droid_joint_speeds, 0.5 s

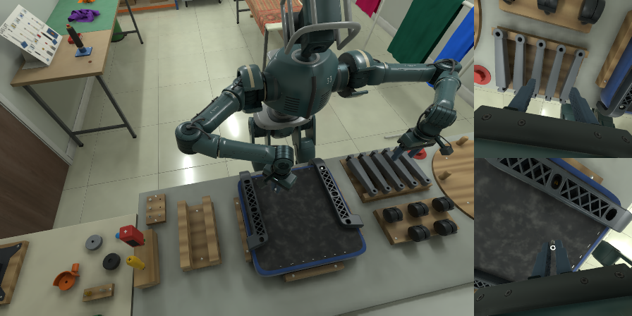R joints 97 50 -99 122 -89 84 -59, 377 -177 166, 0 -1 -100, -76 -65 1, 10. L joints 104 76 -96 122 -83 94 -134, 365 326 222, 0 0 -100, 1 -100 0, 60. Torso joints 369. Base. Camera 766 -377 968, -57 8 -82, 18 98 -3

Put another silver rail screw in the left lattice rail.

[-0.04, -0.82, 0.07, -0.48, 0.06, -0.01, 0.34, 0.93, 0.01, 0.00, 0.01, 0.00, 0.01, 0.01, 0.00, 0.45, -0.004, 0.000, 0.000, 0.000]
